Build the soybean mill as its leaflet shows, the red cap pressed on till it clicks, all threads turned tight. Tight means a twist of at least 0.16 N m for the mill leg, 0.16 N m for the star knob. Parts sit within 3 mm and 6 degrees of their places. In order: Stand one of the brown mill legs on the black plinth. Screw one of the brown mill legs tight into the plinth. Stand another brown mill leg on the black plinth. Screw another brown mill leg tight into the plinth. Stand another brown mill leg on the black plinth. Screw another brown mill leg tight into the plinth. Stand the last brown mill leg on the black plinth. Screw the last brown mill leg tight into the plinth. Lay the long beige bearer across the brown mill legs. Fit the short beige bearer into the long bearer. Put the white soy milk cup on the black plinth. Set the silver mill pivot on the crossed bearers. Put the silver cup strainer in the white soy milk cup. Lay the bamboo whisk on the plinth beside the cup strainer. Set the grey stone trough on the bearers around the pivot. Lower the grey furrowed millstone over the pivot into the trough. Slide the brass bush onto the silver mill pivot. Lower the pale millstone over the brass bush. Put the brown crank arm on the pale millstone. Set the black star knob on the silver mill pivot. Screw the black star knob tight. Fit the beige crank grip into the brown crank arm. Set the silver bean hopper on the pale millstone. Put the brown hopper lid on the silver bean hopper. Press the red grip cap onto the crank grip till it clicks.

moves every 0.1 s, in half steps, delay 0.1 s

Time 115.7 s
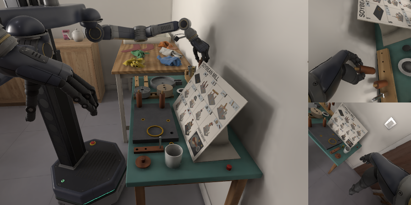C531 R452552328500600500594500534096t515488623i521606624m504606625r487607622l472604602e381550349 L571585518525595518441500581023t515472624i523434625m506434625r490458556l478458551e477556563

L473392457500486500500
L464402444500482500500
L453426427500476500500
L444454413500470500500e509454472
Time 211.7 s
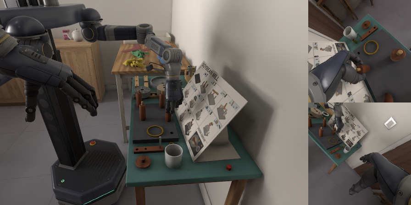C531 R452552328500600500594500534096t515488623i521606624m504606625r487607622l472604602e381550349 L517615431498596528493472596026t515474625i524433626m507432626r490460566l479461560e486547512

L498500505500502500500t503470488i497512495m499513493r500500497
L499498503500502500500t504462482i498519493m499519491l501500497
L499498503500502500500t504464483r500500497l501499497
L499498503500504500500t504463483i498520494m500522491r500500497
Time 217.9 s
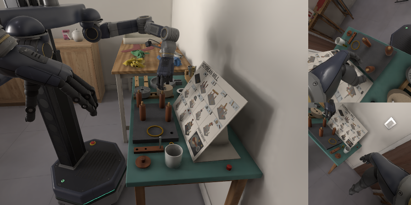C531 R452552328500600500594500534096t515488623i521606624m504606625r487607622l472604602e381550349 L511599460508596526527473592040t516481624i524426625m506426625r490459566l478461559e486539541

L499518507
L499512503
hold
L499500503
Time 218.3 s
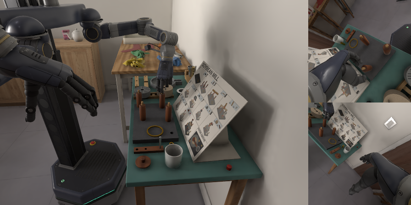C531 R452552328500600500594500534096t515488623i521606624m504606625r487607622l472604602e381550349 L510603462507596526525473593040t516481624i524426625m506426625r490459566l478461559e485542543

hold
hold
L499512503
L499526503
L499536503e502516495
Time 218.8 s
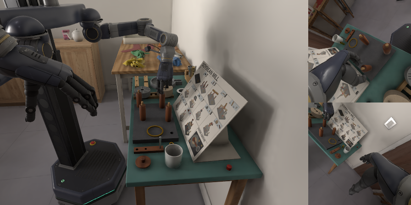C531 R452552328500600500594500534096t515488623i521606624m504606625r487607622l472604602e381550349 L510606462507596526525473593040t516481624i524426625m506426625r490459566l478461559e485543543

L498540501e502518495
L498536501e502516495
L496526502
L499514503
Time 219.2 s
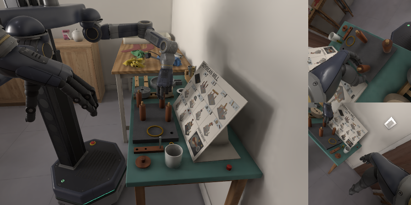C531 R452553328500600500594500534096t515488623i521606624m504606625r487607622l472604602e381550349 L510614462507596526525473593040t516481624i524426625m506426625r490459566l478461559e486546542

L499504503
hold
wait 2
Lt499497500i500504500m500504500
L499500503500502500500t499489500i500511500m500512500
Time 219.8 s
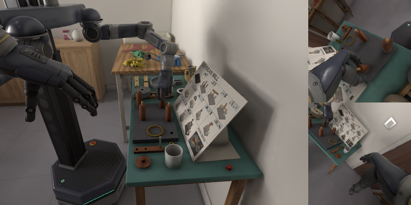C531 R452552328500600500594500534096t515488623i521606624m504606625r487607622l472604602e381550349 L510615462507596526525473593040t516481624i524426625m506426625r490459566l478461559e486547542

Li500511500
L498500501500502500500t500490500i500507500m500507500
L498500505t501496499i499503499m500503498r500500499
L499500507500502500500t502479493i498510497m499510495r500500497l501499498
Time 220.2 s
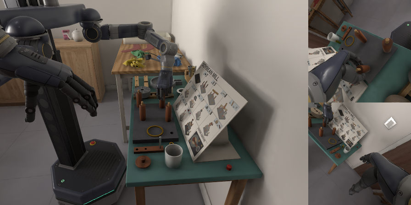C531 R452552328500600500594500534096t515488623i521606624m504606625r487607622l472604602e381550349 L510615462508596526527473592026t515474625i525433626m506433626r490459566l478461559e486547542

Lt504466485i497517493m499518491
L500498504500502500500t505463483i497520493m499520491r500500497l501499497
L499498503502504499500t505462483i497522492m499523490r500500497
L499498503502504499500t505463483l500500498
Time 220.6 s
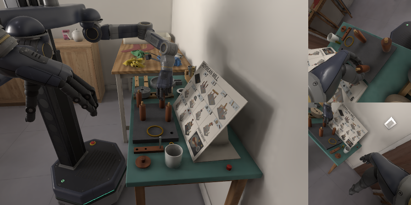C531 R452552328500600500594500534096t515488623i521606624m504606625r487607622l472604602e381550349 L510615462508596526528473592024t515471624i524434625m506432626r490459563l479460557e486548542

Lr500500497l500500498
Lt506462482i496519493r500500497l500500498
hold
Lr500499497l500499498
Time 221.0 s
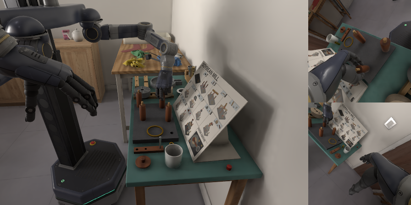C531 R452552328500600500594500534096t515488623i521606624m504606625r487607622l472604602e381550349 L510615462508596526530473592022t514471624i525436625m503432626r490459560l479460554e486548542

L502500504501504497500
L502500504501524497500
L502498504502540499500m502523489r499499498l500499498
L501498502502530499500
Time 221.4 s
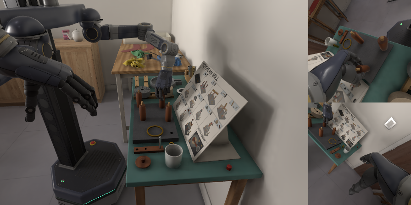C531 R452552328500600500594500534096t515488623i521606624m504606625r487607622l472604602e381550349 L510615462511596524541473587022t516471624i524435625m503433626r490459557l479459552e486549541

hold
Lt501463482i496521492r500499499
hold
L498500505502504499500
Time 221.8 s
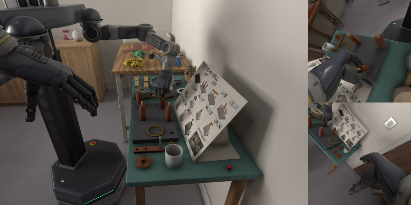C531 R452552328500600500594500534096t515488623i521606624m504606625r487607622l472604602e381550349 L510615462514596523548473584023t518471624i525435625m505433626r490458556l478458551e486550539

L498500505502524499500t500463482e505496481
L498500505502540499500
L498500505502530499500
L498500505503512501500t498463483m501522490
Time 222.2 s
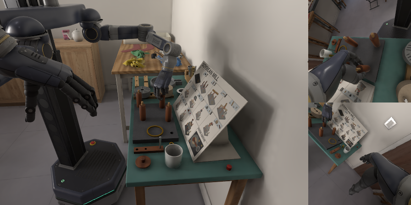C531 R452552328500600500594500534096t515488623i521606624m504606625r487607622l472604602e381550349 L510615462518596520562473574022t519471624i525434625m505433626r490457556l478458551e487550537

hold
hold
L498500505504526498500
L496500506504544498500t497462482i496520493m499522490
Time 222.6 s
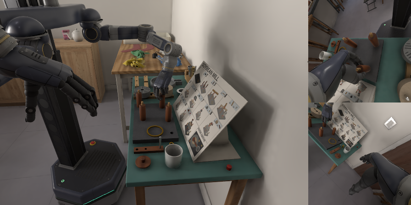C531 R452552328500600500594500534096t515488623i521606624m504606625r487607622l472604602e381550349 L510615462518597519564474572023t519472624i525435625m507433626r490457556l478458551e487550537

L496500506504532498500
hold
Lt495462482
hold
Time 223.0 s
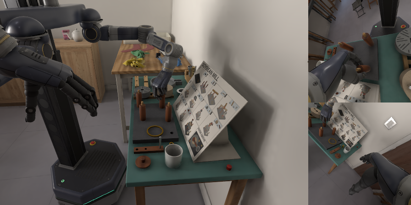C531 R452552328500600500594500534096t515488623i521606624m504606625r487607622l472604602e381550349 L510615462522596515577473558023t519472624i524435625m506433626r490457556l478458551e487551534

L498500505502506499500
L499500507502526499500e504490479
L499500507504542498500
L498500505504532498500t493463482
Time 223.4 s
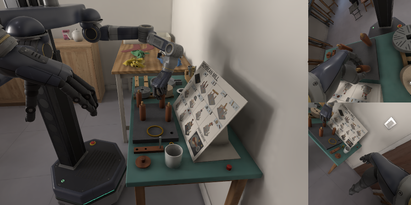C531 R452552328500600500594500534096t515488623i521606624m504606625r487607622l472604602e381550349 L510615462523597513581474552023t519472624i524434625m506433626r490457556l478458551e487550533

L500500504504514498500
hold
hold
L499500503500500500500t491462482i497518494
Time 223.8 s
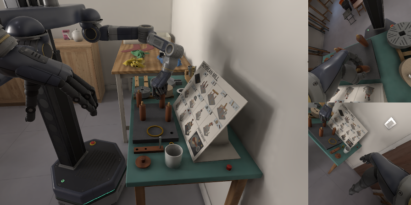C531 R452552328500600500594500534096t515488623i521606624m504606625r487607622l472604602e381550349 L510615462524596510588474540022t520472624i524436625m506433626r490457556l478458551e487550531

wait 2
Lt491462482
Lt491467486i498515495m499519492
L500500500t495486496i499507498m500508497
L503500501505504498500t500501500i500499500m500499500
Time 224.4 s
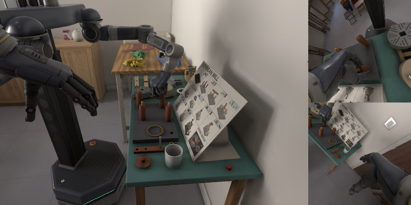C531 R452552328500600500594500534096t515488623i521606624m504606625r487607622l472604602e381550349 L510615462524597509587475541022t519472624i523436625m506433626r490457556l478458551e487551532

Lt501502500i500498500m501498500
Lt500503500i500497500m501497500
Lt499504500i500497500m500496500
L501498502t498509500i500492500m500492500r500501504l500501503
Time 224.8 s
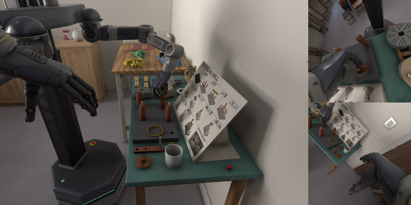C531 R452552328500600500594500534096t515488623i521606624m504606625r487607622l472604602e381550349 L510615462524596511588473539027t519474624i523433625m506431626r490457556l478458551e487550530

Lt497507500i500492500
L498498501499502498500t497504500i500493500m500498500r500502507l501502506
Li500499500r500501504l500501503
Lr500500502l500500503
